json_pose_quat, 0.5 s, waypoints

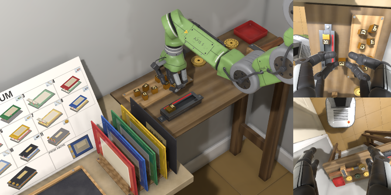R 318 13 241, 0 0 -100, 0 100 0, 126, tips 18 -74 147, 18 74 147, -18 74 147, -18 -74 147. L 489 399 71, -2 7 -100, 94 34 1, 26, tips 18 21 130, 18 -21 130, -18 -16 148, -18 16 148. Base. Camera -685 804 1210, 70 -19 -69, -30 -95 -5
{"right": {"position": [0.318, 0.013, 0.241], "rotation": [0.001, 0.000, -1.000, 0.001], "gripper": 0.126, "thumb": [0.018, -0.074, 0.147], "index": [0.018, 0.074, 0.147], "middle": [-0.018, 0.074, 0.147], "ring": [-0.018, -0.074, 0.147]}, "left": {"position": [0.489, 0.399, 0.071], "rotation": [0.026, -0.573, -0.819, -0.022], "gripper": 0.026, "thumb": [0.018, 0.021, 0.130], "index": [0.018, -0.021, 0.130], "middle": [-0.018, -0.016, 0.148], "ring": [-0.018, 0.016, 0.148]}, "base": [0.000, 0.000, 0.000]}

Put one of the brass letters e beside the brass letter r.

{"left": {"position": [0.432, 0.416, 0.062], "rotation": [0.027, -0.610, -0.792, -0.021], "index": [0.018, -0.021, 0.131], "middle": [-0.018, -0.003, 0.144], "ring": [-0.018, 0.004, 0.143]}}
